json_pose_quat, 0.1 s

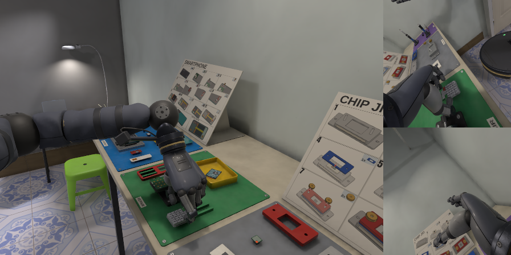R 531 -84 284, 52 85 9, 76 -51 41, 96, tips 15 -12 123, 21 106 124, 4 106 125, -13 107 122, -28 104 102. L 421 410 22, 0 0 -100, -24 97 0, 29, tips 15 -16 107, 16 -78 108, 6 -44 74, -10 -40 66, -22 -39 59. Camera 314 -10 406, 28 88 -38, 95 -30 1
{"right": {"position": [0.531, -0.084, 0.284], "rotation": [0.216, -0.507, -0.443, -0.707], "gripper": 0.096, "thumb": [0.015, -0.012, 0.123], "index": [0.021, 0.106, 0.124], "middle": [0.004, 0.106, 0.125], "ring": [-0.013, 0.107, 0.122], "little": [-0.028, 0.104, 0.102]}, "left": {"position": [0.421, 0.410, 0.022], "rotation": [0.001, -0.120, 0.993, 0.000], "gripper": 0.029, "thumb": [0.015, -0.016, 0.107], "index": [0.016, -0.078, 0.108], "middle": [0.006, -0.044, 0.074], "ring": [-0.010, -0.040, 0.066], "little": [-0.022, -0.039, 0.059]}}

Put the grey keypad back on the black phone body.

{"left": {"position": [0.421, 0.411, 0.012], "gripper": 0.030, "index": [0.016, -0.078, 0.107], "little": [-0.021, -0.039, 0.059]}}
